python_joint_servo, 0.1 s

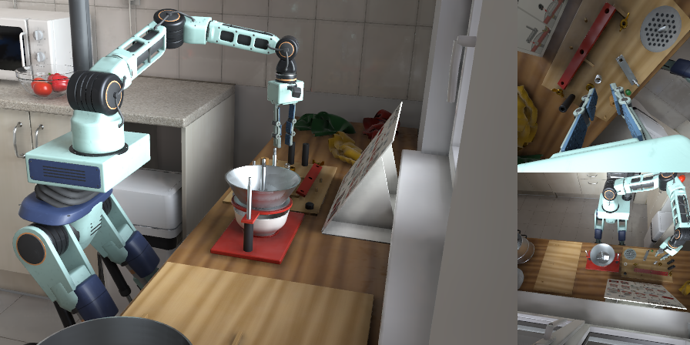R joints -85 68 -77 83 67 81 46, 436 403 126, 0 1 -100, -64 -77 -1, 32. Torso joints 344. Base. Camera 787 -1339 663, -22 91 -34, 97 25 3
arm.servo_j([-1.483, 1.188, -1.352, 1.450, 1.166, 1.413, 0.801])
arm.gripper.move(0.032)
torso.move(0.344)
base.move(0.000, 0.000, 0.000)

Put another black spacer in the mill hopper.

arm.servo_j([-1.483, 1.188, -1.352, 1.449, 1.165, 1.414, 0.803])
base.move(0.000, 0.027, -0.002)
